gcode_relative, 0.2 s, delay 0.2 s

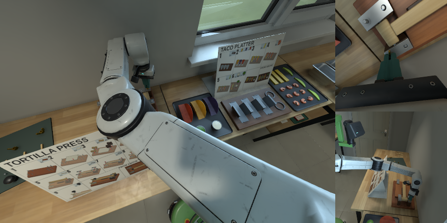R 931 163 133, 0 0 -100, 38 92 0, 3. Base. Head -17 63. Camera 502 176 620, 43 -13 -89, -29 -96 0

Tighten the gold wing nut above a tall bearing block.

G91 G1 X0.0 Y-0.1 Z0.0 A0.4 B-0.1 C0.2 S44.2
